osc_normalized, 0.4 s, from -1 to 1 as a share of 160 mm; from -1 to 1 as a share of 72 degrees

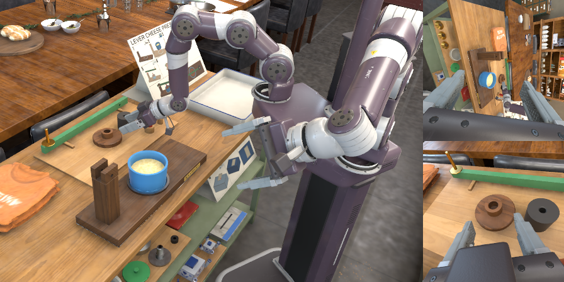R 451 -480 91, 67 -49 -55, -59 -80 0, 68. L 500 221 453, 44 -68 -59, 1 -65 76, 94. Base. Camera 914 716 947, -47 -67 -58, -85 52 9

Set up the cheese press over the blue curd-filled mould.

[0.065, -0.044, -0.048, 0.000, 0.000, 0.000, -0.45, 0.001, 0.002, 0.000, 0.000, 0.000, 0.000, -1.00, 0.000, 0.000, 0.000]
